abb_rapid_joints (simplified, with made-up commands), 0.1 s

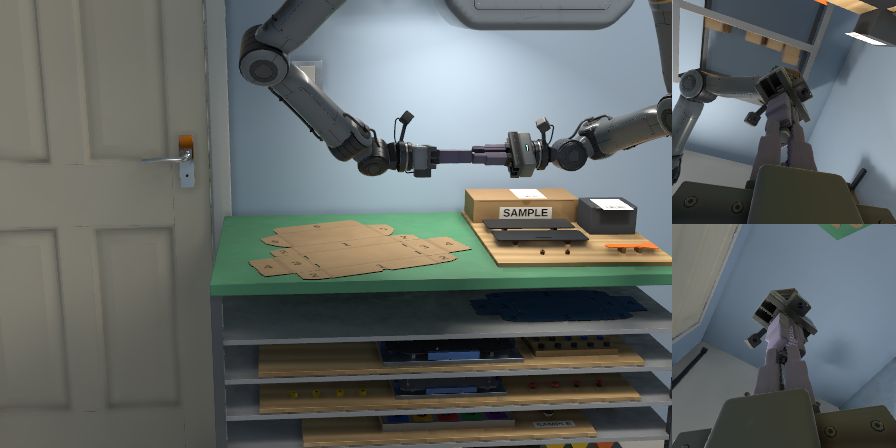R joints 7 22 -25 78 -70 27 132, 360 -11 1111, 0 100 1, -74 1 -68, 9. L joints 38 43 -94 88 4 45 -135, 360 17 1108, 0 -100 -1, 99 0 -11, 12. Torso joints 711. Base. Camera -1481 428 1442, 96 -6 -25, -7 -100 0
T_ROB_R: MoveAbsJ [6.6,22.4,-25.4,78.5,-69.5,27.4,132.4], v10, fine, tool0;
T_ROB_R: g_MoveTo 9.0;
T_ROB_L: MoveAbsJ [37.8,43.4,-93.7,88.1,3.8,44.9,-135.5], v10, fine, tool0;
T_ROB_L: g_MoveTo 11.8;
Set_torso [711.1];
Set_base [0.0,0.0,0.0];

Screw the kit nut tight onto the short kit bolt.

T_ROB_R: MoveAbsJ [6.6,21.9,-24.6,78.0,-70.4,26.8,136.9], v40, fine, tool0;
T_ROB_R: g_MoveTo 4.3;
T_ROB_L: MoveAbsJ [38.6,43.2,-95.1,88.0,4.9,45.4,-140.3], v60, fine, tool0;
T_ROB_L: g_MoveTo 6.2;
Set_base [0.0,0.1,0.0];
